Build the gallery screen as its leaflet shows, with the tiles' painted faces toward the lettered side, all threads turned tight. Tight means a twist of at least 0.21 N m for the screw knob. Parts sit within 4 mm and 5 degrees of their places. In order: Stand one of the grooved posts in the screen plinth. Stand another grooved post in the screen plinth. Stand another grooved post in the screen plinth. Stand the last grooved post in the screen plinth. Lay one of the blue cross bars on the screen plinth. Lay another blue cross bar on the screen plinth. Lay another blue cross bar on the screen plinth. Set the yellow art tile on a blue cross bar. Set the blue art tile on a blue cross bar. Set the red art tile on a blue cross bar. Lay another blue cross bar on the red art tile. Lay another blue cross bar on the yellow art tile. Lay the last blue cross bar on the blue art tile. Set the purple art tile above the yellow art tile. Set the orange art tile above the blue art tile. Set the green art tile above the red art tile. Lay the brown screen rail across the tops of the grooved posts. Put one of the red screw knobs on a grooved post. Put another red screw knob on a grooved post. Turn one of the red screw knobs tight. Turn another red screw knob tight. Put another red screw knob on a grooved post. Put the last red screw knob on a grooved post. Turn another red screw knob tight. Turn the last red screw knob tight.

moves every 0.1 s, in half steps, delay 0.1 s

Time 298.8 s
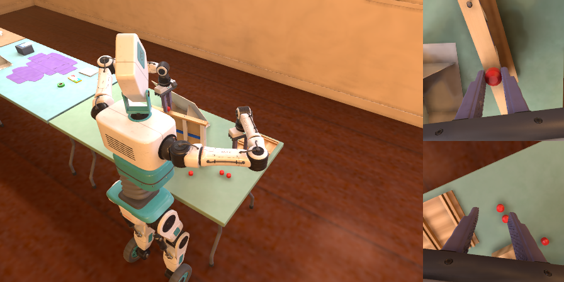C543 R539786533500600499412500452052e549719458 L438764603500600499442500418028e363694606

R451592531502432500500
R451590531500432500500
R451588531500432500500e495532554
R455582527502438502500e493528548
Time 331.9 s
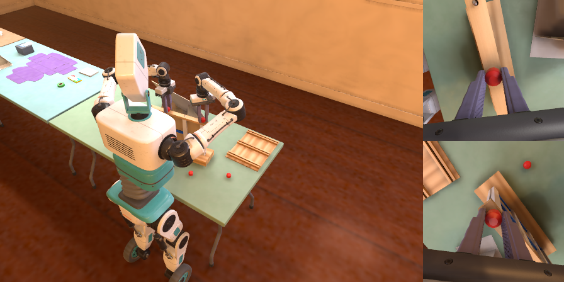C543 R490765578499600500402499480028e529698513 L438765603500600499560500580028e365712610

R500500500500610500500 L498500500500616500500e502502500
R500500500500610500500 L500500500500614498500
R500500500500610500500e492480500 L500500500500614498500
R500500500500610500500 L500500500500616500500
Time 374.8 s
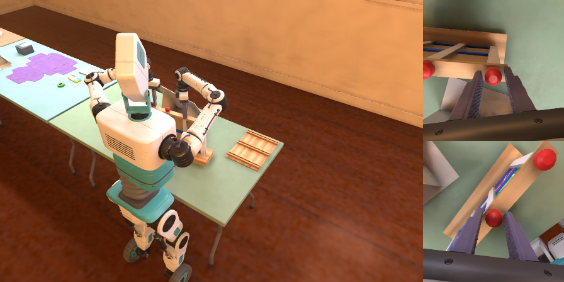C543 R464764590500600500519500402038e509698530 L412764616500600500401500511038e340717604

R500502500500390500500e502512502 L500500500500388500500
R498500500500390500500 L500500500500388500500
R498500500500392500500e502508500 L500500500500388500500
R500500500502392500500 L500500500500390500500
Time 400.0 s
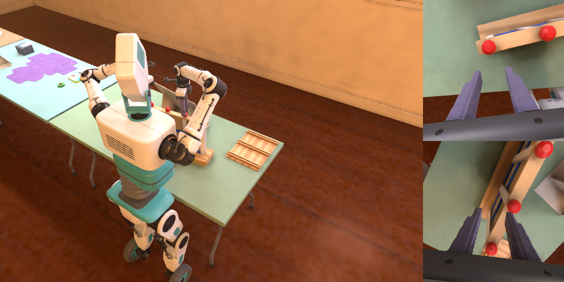C543 R465750575500600501517499599042e508670512 L405750602500600500586500449042e334710601

R504482424 L466482431e476496485
R503486444 L475488449
R503492466 L485492468
R500496484 L492496486
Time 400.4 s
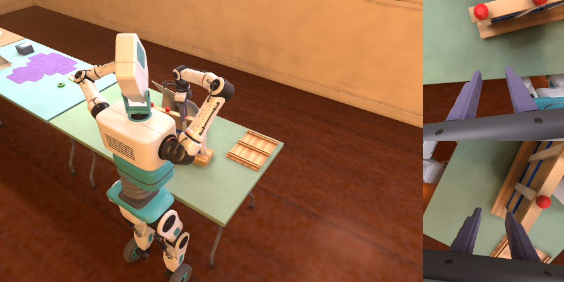C543 R466747561500600501517499599042e513666503 L399746589500600501586500449042e331709598

L498500496
R500500500
hold
hold
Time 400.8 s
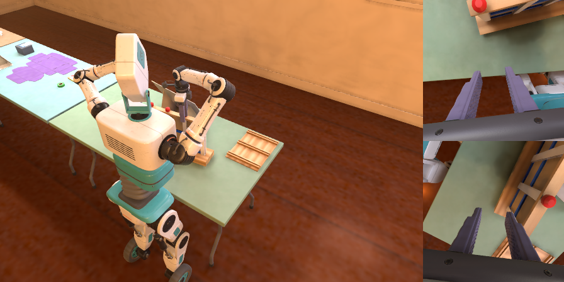C543 R466746559500600500517500599042e513666502 L398746588500600500586500449042e330709598

hold
hold
hold
hold
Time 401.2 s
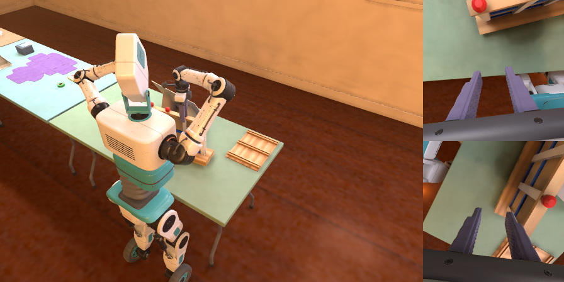C543 R466746559500600500517500599042e513666502 L398746588500600500586500449042e330709598

hold
hold
hold
hold
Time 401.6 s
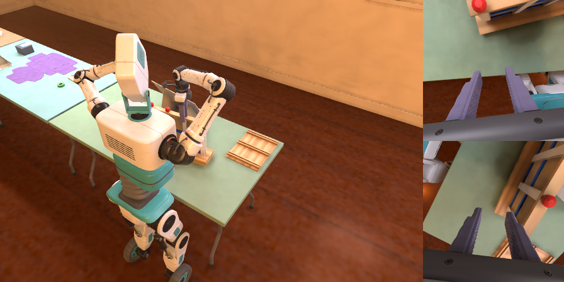C543 R466746559500600500517500599042e513666502 L398746588500600500586500449042e330709598

done
